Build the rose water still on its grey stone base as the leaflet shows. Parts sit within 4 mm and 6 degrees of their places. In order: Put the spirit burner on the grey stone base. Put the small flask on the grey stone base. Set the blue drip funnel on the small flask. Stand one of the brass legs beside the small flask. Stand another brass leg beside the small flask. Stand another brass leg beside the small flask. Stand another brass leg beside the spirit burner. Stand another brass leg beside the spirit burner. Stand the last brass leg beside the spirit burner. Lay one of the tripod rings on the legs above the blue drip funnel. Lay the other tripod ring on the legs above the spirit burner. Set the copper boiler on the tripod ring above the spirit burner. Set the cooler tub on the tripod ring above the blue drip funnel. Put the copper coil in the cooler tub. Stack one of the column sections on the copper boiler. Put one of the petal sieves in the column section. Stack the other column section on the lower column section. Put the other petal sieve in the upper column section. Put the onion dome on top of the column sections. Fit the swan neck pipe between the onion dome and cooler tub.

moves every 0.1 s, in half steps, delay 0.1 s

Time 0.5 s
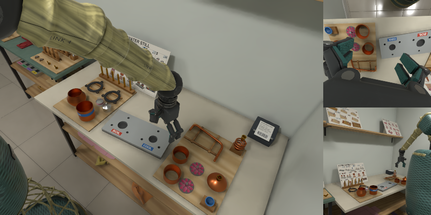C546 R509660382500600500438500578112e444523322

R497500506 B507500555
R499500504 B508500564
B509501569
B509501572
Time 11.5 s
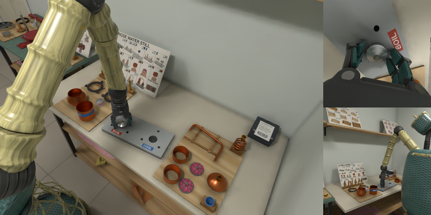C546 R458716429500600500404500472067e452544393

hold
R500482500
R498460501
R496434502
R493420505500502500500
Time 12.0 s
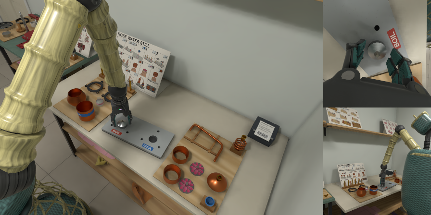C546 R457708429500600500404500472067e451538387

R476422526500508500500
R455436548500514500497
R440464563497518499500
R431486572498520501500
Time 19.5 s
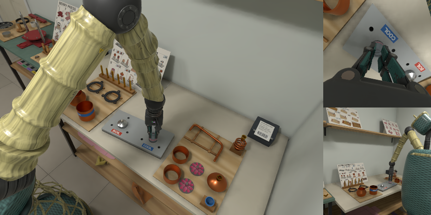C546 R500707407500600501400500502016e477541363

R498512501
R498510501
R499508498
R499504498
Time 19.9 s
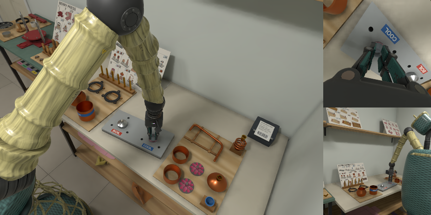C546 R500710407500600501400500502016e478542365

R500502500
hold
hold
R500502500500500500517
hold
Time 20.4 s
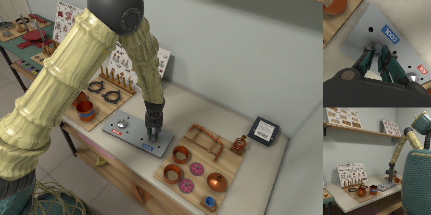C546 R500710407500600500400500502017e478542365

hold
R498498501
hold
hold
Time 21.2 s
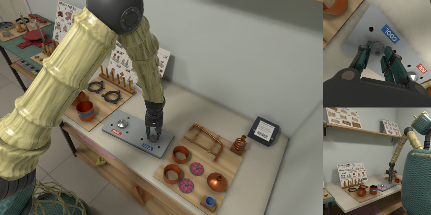C546 R500704406500600501400500503034e477540362

R517430475500514500504
R535446454500524500500
R551470436498532501507
R558488429498534501500
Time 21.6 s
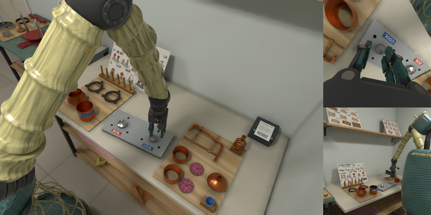C546 R507695397500600501402500520041e475532349

R559496426498536501503
R557500425499536498500
R557500425499536498503
R559500424497536499500
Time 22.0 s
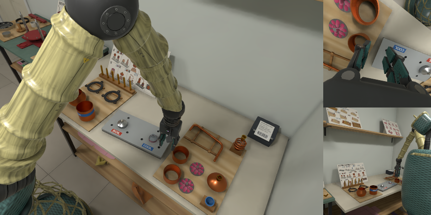C546 R520694381500600501411499546047e478532339

R561500425497536499500
R561498425499536498500
R557498425499536498506e518508462
R559498424497536499500
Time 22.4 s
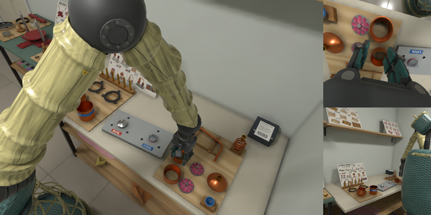C546 R534694364500600501427499568053e482534330

R559500424498536501500
R558500427500536500500
R559500426499536498506
R559498426497536499500
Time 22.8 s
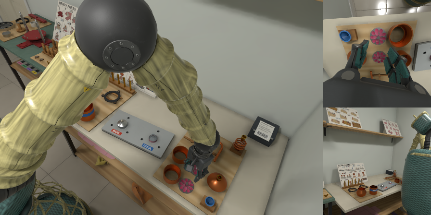C546 R547694347500600501449499586059e486536322

R556498428497536499500
R553500431499534498500
R548502435499530498503
R536514452497522499500
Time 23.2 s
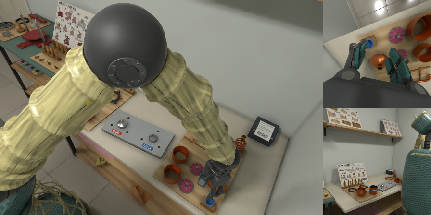C546 R559694332500600501473499596062e490540317

R522524471497514499500
R511526486500508500500
R503518497
R499510498499500498500
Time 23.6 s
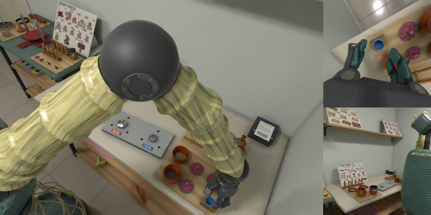C546 R562700327499600501480499598062e495544316

hold
hold
R496496502
hold
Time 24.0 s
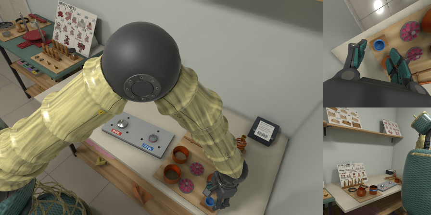C546 R562700327500600500480500598062e495544317

hold
R495510502
R490522502500500500497
R488532503
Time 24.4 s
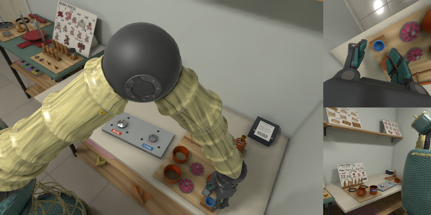C546 R561703328500600500479500598060e496545318

R491538504
R493536503
R496528502
R497520499
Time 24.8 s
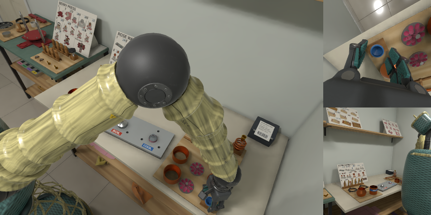C546 R560710328500600500479500598059e500550319

R497514499
hold
hold
R498496501500500500464
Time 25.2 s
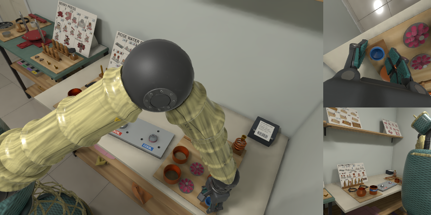C546 R560713328500600500479500598059e501551319

hold
hold
R500500500
hold
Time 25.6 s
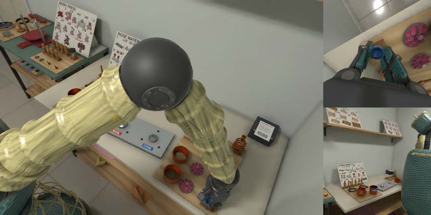C546 R560712328500600500479500598033e501551319

hold
R498482501
R497460503
R489434514
R472422532
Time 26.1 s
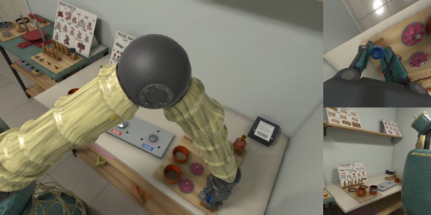C546 R560707329500600500480500598033e496545319

R454436559
R439462579
R433480586
R432488589
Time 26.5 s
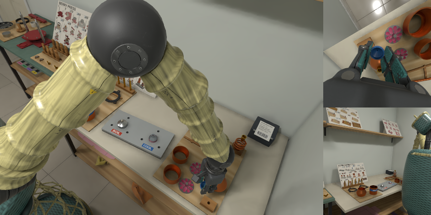C546 R549695342500600500480500598033e485535331

R435494585
R438496584e467486545
R435494585e464486546
R431490587
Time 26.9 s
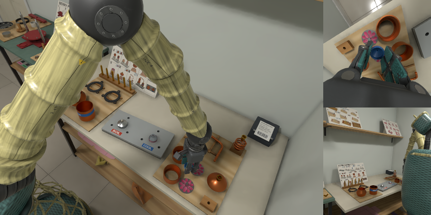C546 R535693361500600499480501598033e476532343

R430488590
R433490591
R433492586
R435492585
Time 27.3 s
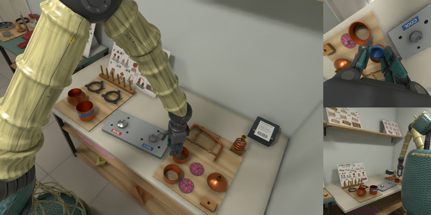C546 R520691381500600499480501598033e465529357

R436490583
R442494573
R455508557
R469522540
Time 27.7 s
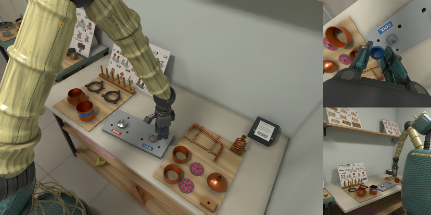C546 R507690398501600499479501598033e456529368

R485526522
R496522506
hold
R498502501
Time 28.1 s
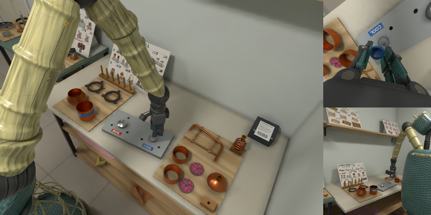C546 R504695402500600500479500598033e458532371

R500498500
hold
R500500500
hold
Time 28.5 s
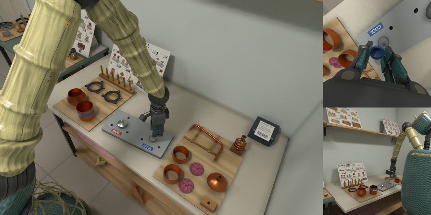C546 R504695402500600500479500598033e458532371

hold
hold
R495502504
R491506510
R490508513
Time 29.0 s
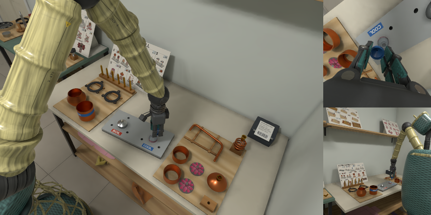C546 R503696403500600500479500598033e457532373

R489508514
R489510514
R489510514
R491508510
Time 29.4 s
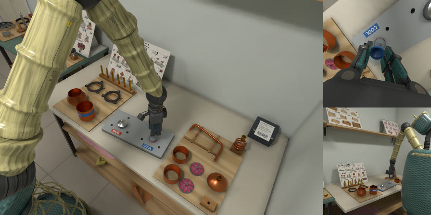C546 R501698406500600500480500598033e457534376

R494506507
R497508503
R500510500
R500514500
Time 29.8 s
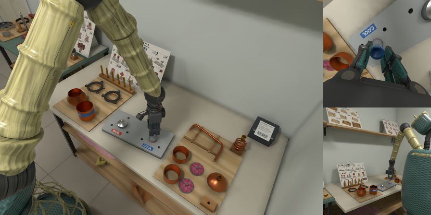C546 R500700407500600500480500598033e458535377

R500514500
R500514500
R498512501
R498510501
